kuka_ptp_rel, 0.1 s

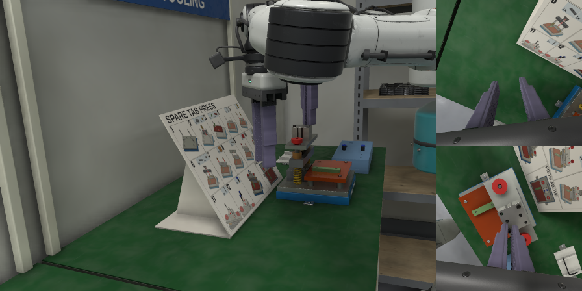R joints 104 21 -93 100 -78 91 9, 419 -50 195, 1 -2 -100, 94 -35 2, 7. L joints 91 71 -80 124 97 -99 -78, 360 299 178, 0 0 -100, 75 -67 0, 39. Torso joints 335. Base. Camera -11 934 370, 59 -78 -22, -80 -60 -6

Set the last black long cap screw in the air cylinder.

R: PTP_REL {A1 1.33, A2 0.03, A3 -1.58, A4 0.17, A5 1.03, A6 -1.41, A7 11.33}
R: GRIP(0.0)
